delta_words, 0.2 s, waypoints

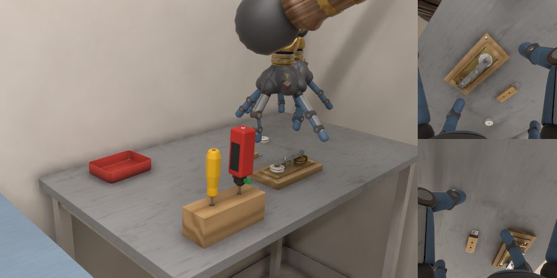R 274 400 1446, 0 100 0, 23 0 -97, 93, tips 0 -63 179, 146 0 158, 0 50 179, -146 0 158. L 195 373 1169, 0 100 -2, -74 -1 -68, 145, tips 0 82 179, 145 0 158, 0 -82 179, -146 0 158. Base. Camera 519, 1 32 95, 100 -2 0

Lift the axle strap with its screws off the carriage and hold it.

R right 0 close 23t500513500i500500500m500487500r500500500 L right 26 down 20 away 22 tipaway 1 open 1t500500500i501500500m500500500r501500500 B500500500
